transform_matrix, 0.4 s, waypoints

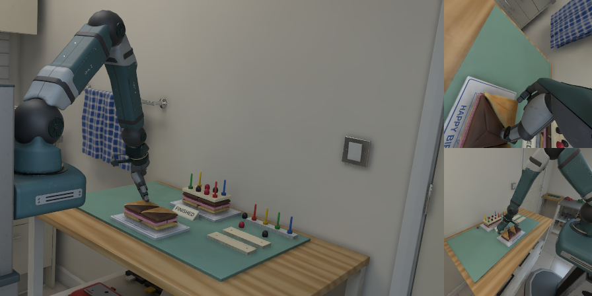R 529 149 83, 12 -41 -91, 56 78 -28, 41, tips 15 8 125, 15 85 125, 6 43 74. Base. Camera -469 -996 572, 76 63 -19, 65 -75 10
matrix: -0.824 0.555 0.116 0.529 0.471 0.784 -0.405 0.149 -0.316 -0.279 -0.907 0.083; gripper: 0.041; thumb: 0.015 0.008 0.125; index: 0.015 0.085 0.125; middle: 0.006 0.043 0.074
base: 0.000 0.000 0.000

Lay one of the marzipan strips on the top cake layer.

matrix: -0.824 0.555 0.115 0.530 0.471 0.783 -0.406 0.149 -0.316 -0.281 -0.906 0.104; thumb: 0.015 0.007 0.125; index: 0.015 0.084 0.125; middle: 0.006 0.043 0.073
